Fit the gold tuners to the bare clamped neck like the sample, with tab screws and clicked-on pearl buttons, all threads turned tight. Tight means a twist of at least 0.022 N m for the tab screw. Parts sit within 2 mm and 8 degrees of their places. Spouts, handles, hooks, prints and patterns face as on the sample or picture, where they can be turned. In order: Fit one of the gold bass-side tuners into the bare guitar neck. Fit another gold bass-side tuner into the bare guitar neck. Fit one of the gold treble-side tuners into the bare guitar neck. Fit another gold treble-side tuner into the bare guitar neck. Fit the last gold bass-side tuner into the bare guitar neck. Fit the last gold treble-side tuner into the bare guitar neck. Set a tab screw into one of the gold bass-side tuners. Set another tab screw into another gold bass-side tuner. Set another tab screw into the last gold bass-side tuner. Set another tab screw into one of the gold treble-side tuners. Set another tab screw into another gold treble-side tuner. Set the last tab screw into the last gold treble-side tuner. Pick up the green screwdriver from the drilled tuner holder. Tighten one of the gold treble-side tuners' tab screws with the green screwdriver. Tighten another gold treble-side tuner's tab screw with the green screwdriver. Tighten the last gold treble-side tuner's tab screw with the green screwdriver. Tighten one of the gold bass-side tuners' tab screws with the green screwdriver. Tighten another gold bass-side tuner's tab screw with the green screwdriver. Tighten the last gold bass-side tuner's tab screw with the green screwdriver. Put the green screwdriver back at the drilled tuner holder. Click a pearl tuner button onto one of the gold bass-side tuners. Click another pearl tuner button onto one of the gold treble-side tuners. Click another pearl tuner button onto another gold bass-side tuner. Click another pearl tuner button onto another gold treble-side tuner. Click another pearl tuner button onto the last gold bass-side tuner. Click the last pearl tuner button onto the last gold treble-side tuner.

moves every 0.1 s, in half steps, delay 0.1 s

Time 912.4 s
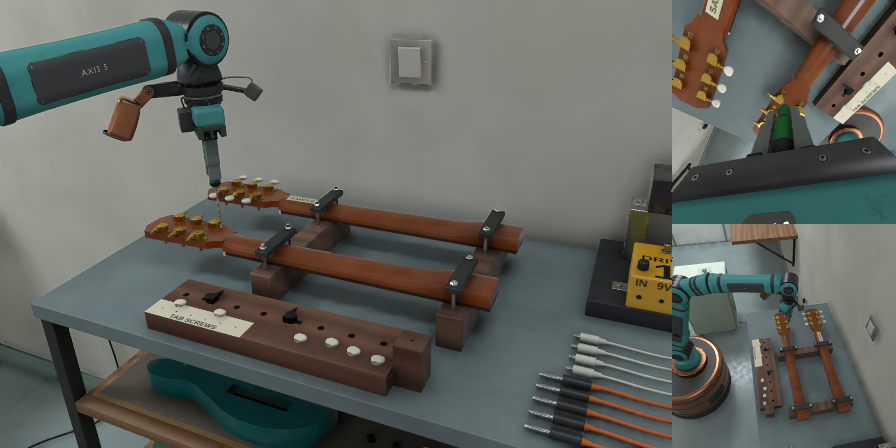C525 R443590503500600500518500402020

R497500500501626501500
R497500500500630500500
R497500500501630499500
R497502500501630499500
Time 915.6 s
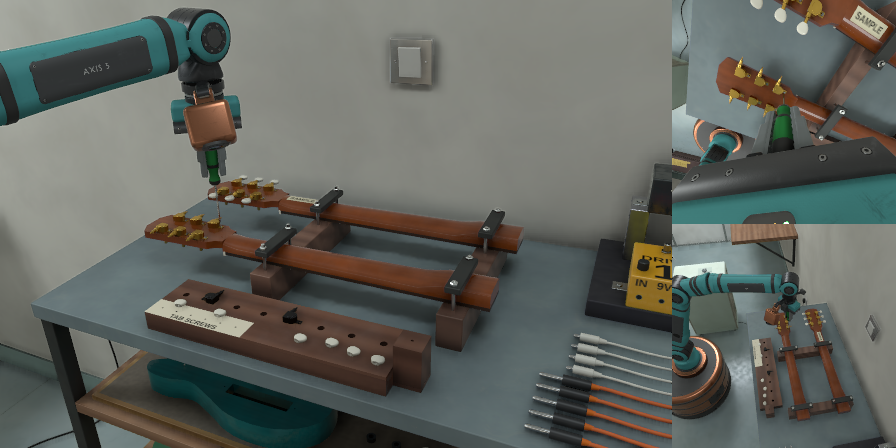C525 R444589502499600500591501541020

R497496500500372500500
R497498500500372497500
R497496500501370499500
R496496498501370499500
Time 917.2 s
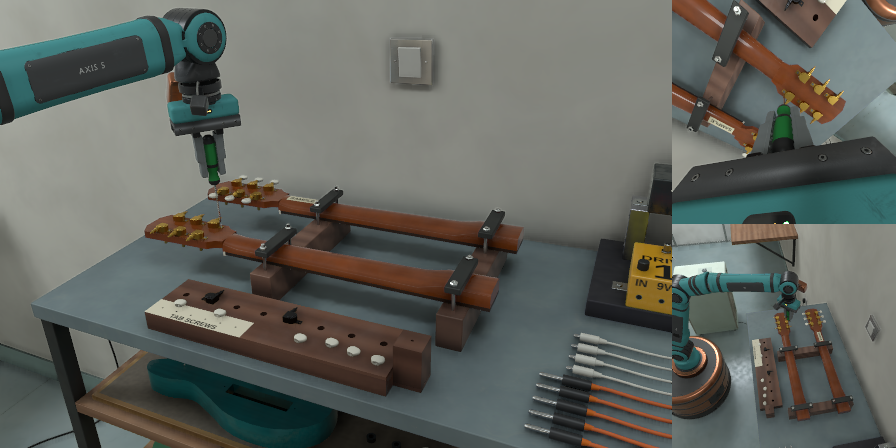C525 R443589503501600501418501443020

R496498498499372501500
R497498500500372500500
R497498500500372500500
R497496497500372500500
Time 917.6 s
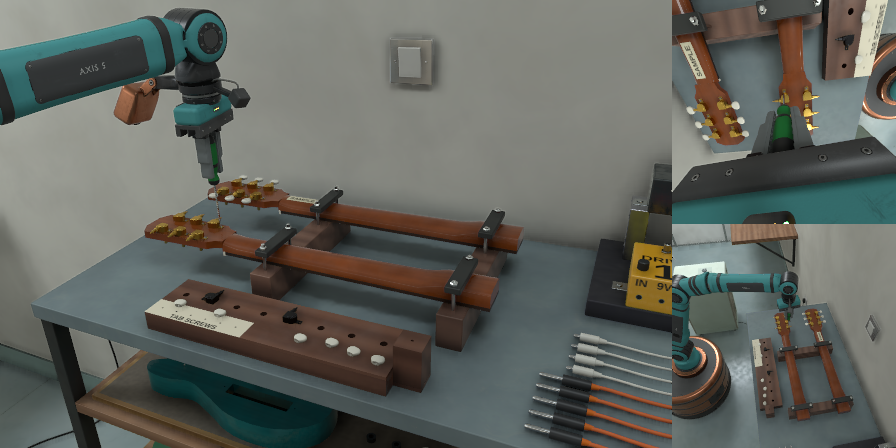C525 R443589503500600501486501401020

R497496497500384500500
R497496497499404499500
R497496500499440499500
hold
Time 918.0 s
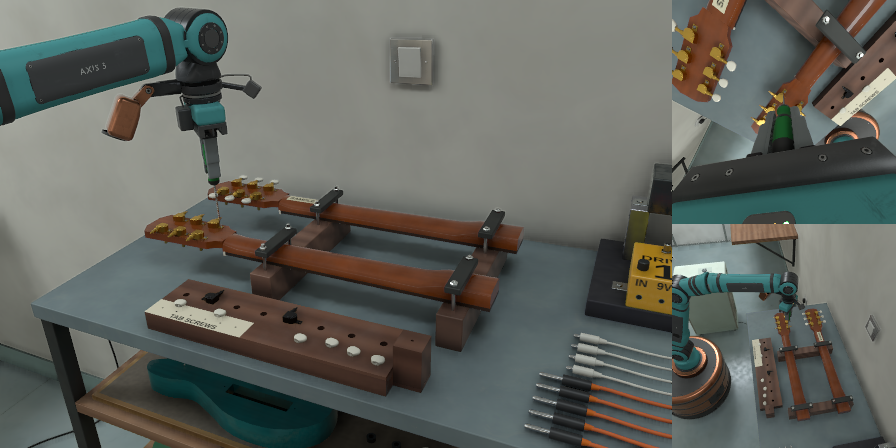C525 R443589503500600501547501412020

hold
hold
R499500496
R500500494
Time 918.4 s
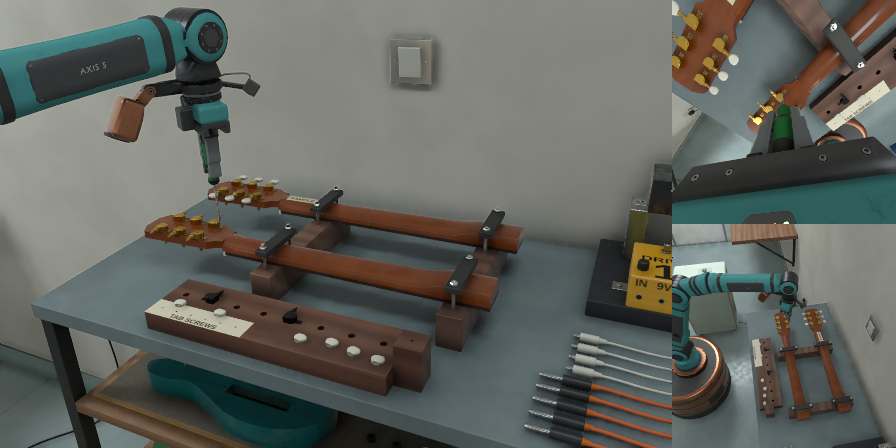C525 R443589503500600500550500413020

R500504494
R499506499
hold
hold
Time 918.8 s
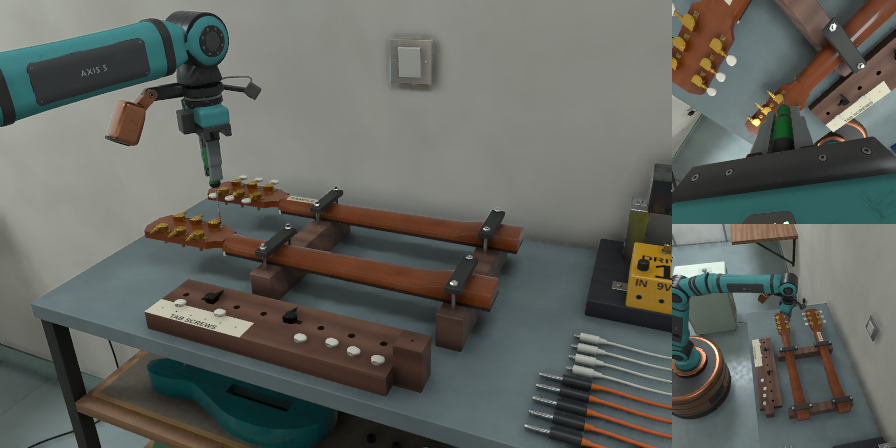C525 R443590502500600500550500413020

R497500500500532500500
R497502500500566500500
R497502500500598500500
R497502500501616501500
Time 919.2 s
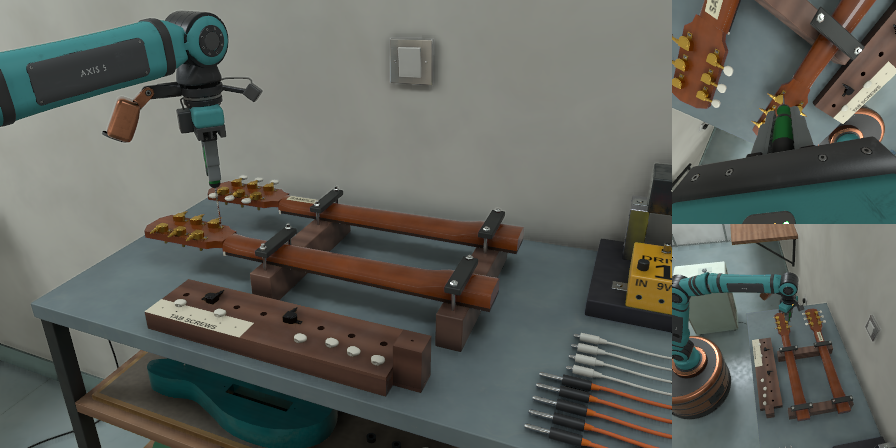C525 R443590502500600500518500402020

R497502500501626501500
R497502500500630500500
R497502500500630500500
R497502500500630500500
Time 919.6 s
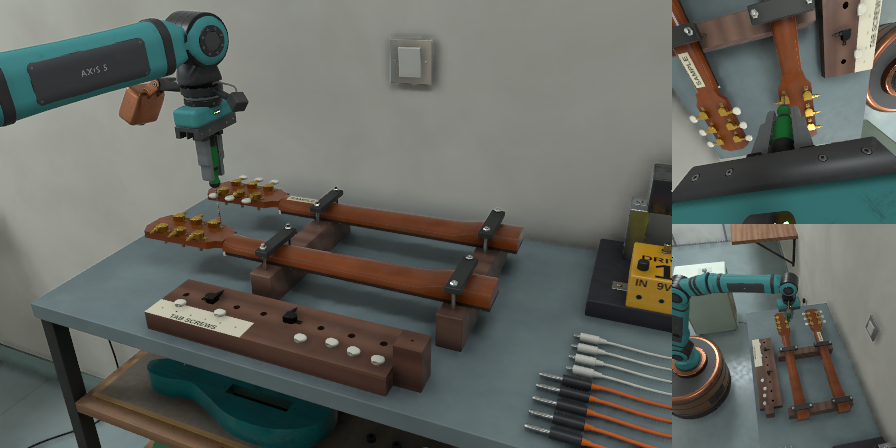C525 R443590503500600500441500420020

R499502499501630499500
R499502499501630499500
R499502499500632500500
R499502499500632500500
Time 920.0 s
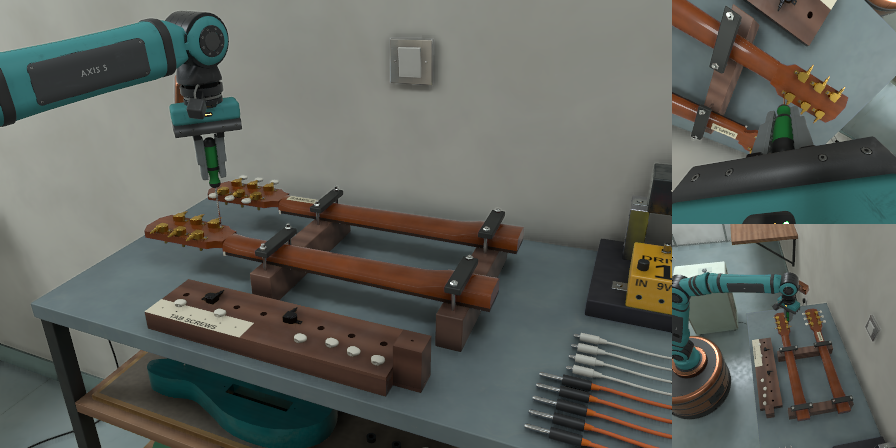C525 R444590503500600500401500490020

R499502499499630499500
R497502497499630499500
R497502497499630499500
R497502497499630499500
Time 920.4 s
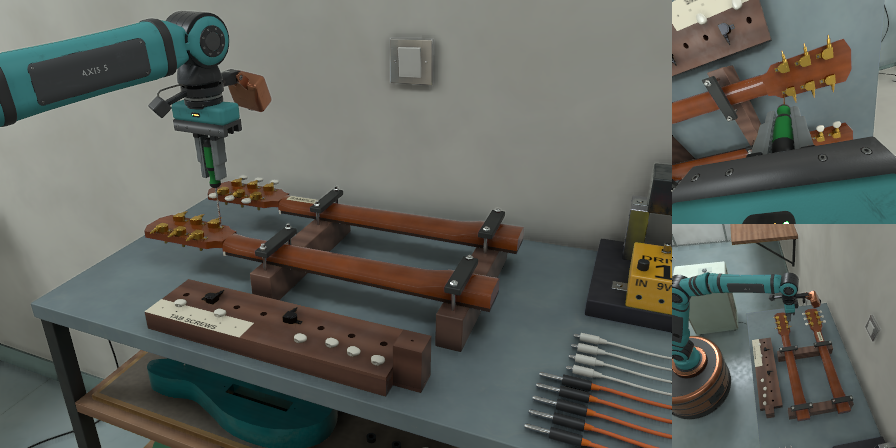C525 R444591503500600500425500567020

R497502500499630499500
R497502500497630500500
R497502500499632501500
R497502497499632501500
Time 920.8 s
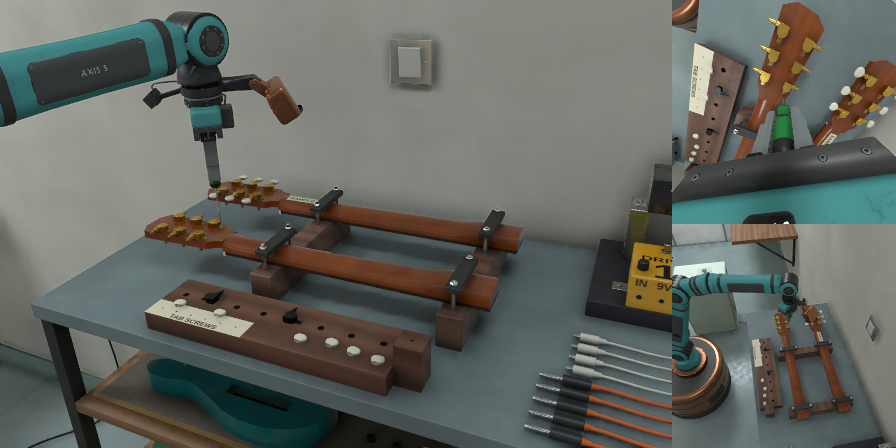C525 R444591503500600500499500600020

R497502497500630500500
R496500498497630500500
R496500498497630500500
R496500498499630501500
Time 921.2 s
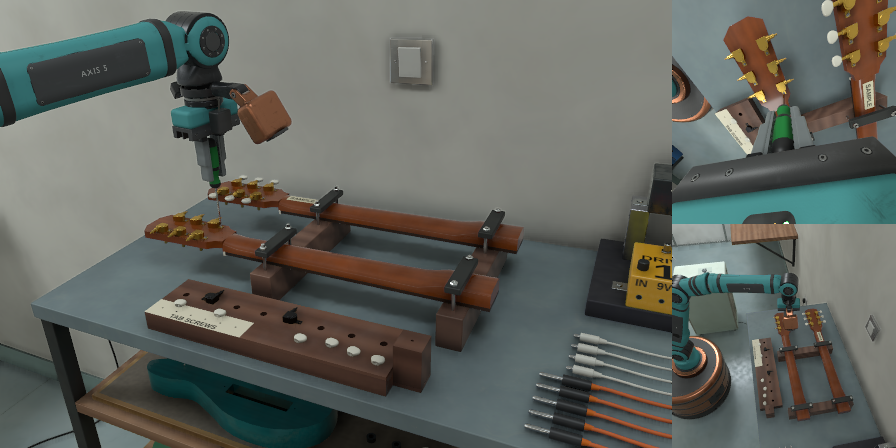C525 R444591503500600500573500568020

R496502498499630501500
R496502498499628501500
R497502500499616501500
R497500500500598503500
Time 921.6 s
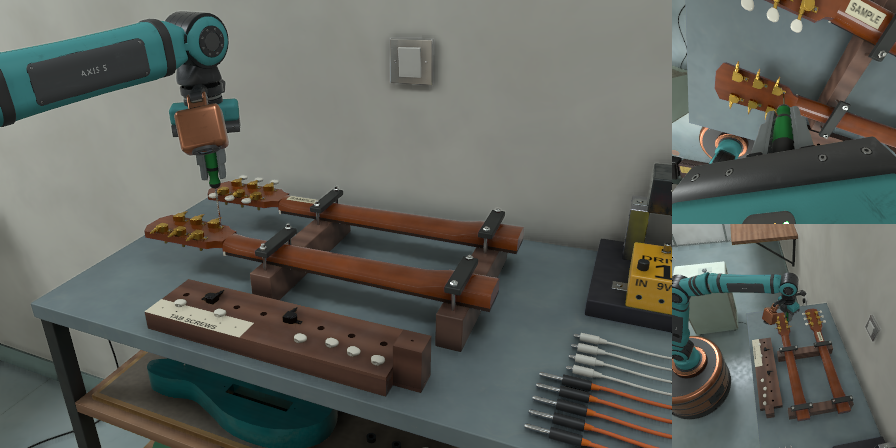C525 R444591502500600500600500494020

R497494500500562503500
R497488500501524501500
R496488498500476500500
R496490498500436500500
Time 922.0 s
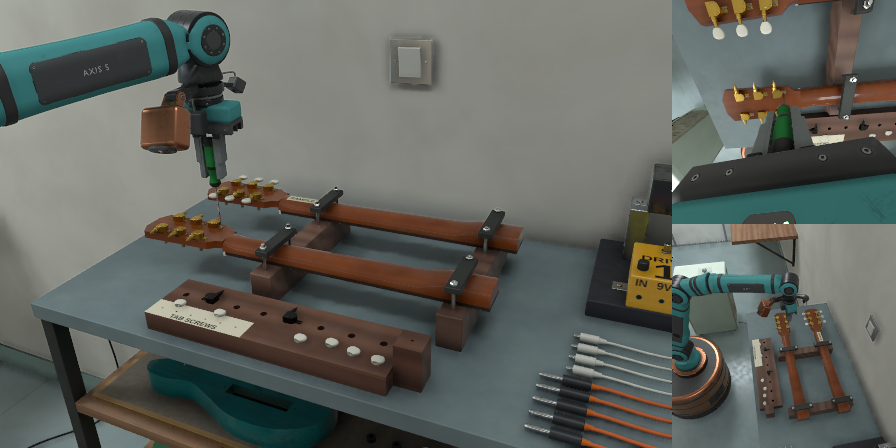C525 R443590503499600500596501473020

R499496499500404500500
R499498499500384500500
R499498499501376499500
R496496498501372499500
